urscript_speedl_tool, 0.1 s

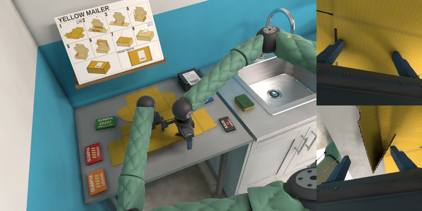R 20 895 638, 1 100 0, -35 0 94, 91. L -144 942 726, -1 100 1, 94 0 34, 109. Base. Camera 956, -8 71 70, 99 12 0

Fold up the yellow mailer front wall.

speedl(in_tool([0.003, 0.041, -0.003, 0.00, 0.00, 0.00]), a=5) # right
rq_move(91) # right
speedl(in_tool([0.000, 0.000, 0.000, 0.00, 0.00, 0.00]), a=5) # left
rq_move(0) # left
set_base([0.000, 0.000, 0.00])
